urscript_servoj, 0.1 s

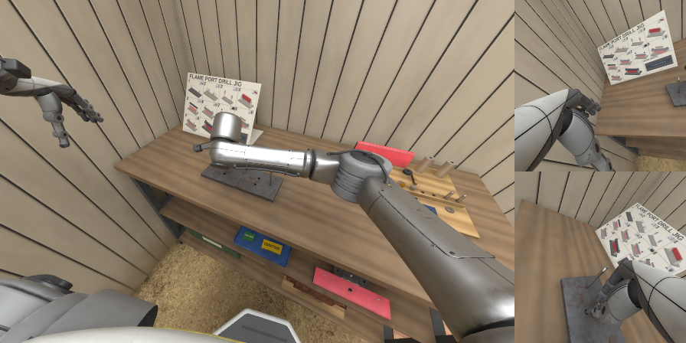R joints 80 4 -72 87 44 -75 66, 591 272 74, 0 0 -100, 83 56 0, 0, tips 17 40 134, 17 60 136, 7 49 68, -11 46 60. L joints -10 81 49 130 78 -102 46, 415 562 284, 0 0 -100, -94 -35 0, 104, tips 9 10 133, 25 -112 135, 6 -113 135, -11 -113 131. Torso joints 663. Base. Camera 134 23 516, 70 17 -69, 24 -97 0
servoj([1.4040, 0.0780, -1.2502, 1.5154, 0.7620, -1.3167, 1.1478]) # right
rq_move(255) # right
set_thumb([0.017, 0.040, 0.134]) # right
set_index([0.017, 0.060, 0.136]) # right
set_middle([0.007, 0.049, 0.068]) # right
set_ring([-0.011, 0.046, 0.060]) # right
servoj([-0.1811, 1.4109, 0.8562, 2.2676, 1.3646, -1.7743, 0.7970]) # left
rq_move(0) # left
set_thumb([0.009, 0.010, 0.133]) # left
set_index([0.025, -0.112, 0.135]) # left
set_middle([0.006, -0.113, 0.135]) # left
set_ring([-0.011, -0.113, 0.131]) # left
set_torso([0.663])
set_base([0.000, 0.000, 0.0000])

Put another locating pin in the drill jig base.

set_thumb([0.016, 0.054, 0.129]) # right
set_index([0.019, 0.047, 0.130]) # right
set_base([0.000, 0.000, 0.0004])
